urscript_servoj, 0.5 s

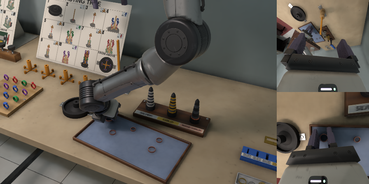R joints -17 18 -78 74 -58 -61 -68, 44 -75 28, 59 -2 -81, -3 -100 0, 25. L joints 23 20 -62 118 46 -102 117, 279 14 319, -20 -18 -96, 67 -74 0, 94. Torso joints 728. Base. Camera -669 -430 670, 77 27 -57, 34 -94 0
servoj([-0.2956, 0.3059, -1.3529, 1.2834, -1.0148, -1.0643, -1.1789]) # right
rq_move(187) # right
servoj([0.4004, 0.3572, -1.0896, 2.0594, 0.8031, -1.7733, 2.0400]) # left
rq_move(0) # left
set_torso([0.728])
set_base([0.000, 0.000, 0.0000])

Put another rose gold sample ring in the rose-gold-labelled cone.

servoj([-0.3135, 0.5604, -1.3192, 1.6082, -0.9323, -1.0801, -1.2682]) # right
rq_move(195) # right
servoj([0.4010, 0.3570, -1.0891, 2.0601, 0.8037, -1.7743, 2.0405]) # left
set_base([0.000, 0.000, -0.0002])
